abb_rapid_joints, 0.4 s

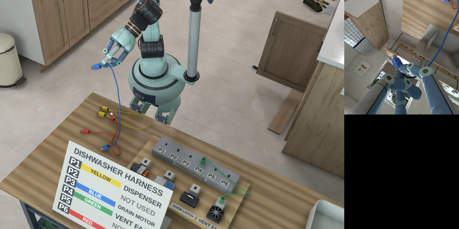R joints -32 -6 80 -50 67 -40, 510 92 456, 74 -30 -60, 27 95 -15, 11, tips 0 28 101, 7 -1 142, -6 -1 141. Torso joints 152. Base. Camera 1374 736 1333, -64 -26 -72, -46 88 9
MoveAbsJ [-32.2,-6.4,79.5,-50.2,66.7,-40.3], vmax, fine, tool0;
g_MoveTo 11.5;
Set_thumb [0.0,28.1,101.4];
Set_index [7.3,-0.7,141.7];
Set_middle [-5.7,-0.9,141.2];
Set_torso [151.6];
Set_base [0.0,0.0,0.0];

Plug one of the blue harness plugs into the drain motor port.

MoveAbsJ [-33.6,-7.4,71.5,-53.3,63.6,-39.7], vmax, fine, tool0;
g_MoveTo 20.6;
Set_thumb [0.0,28.1,102.0];
Set_index [-11.9,-2.7,128.9];
Set_middle [14.5,-2.7,128.0];
Set_base [0.0,-0.1,0.0];
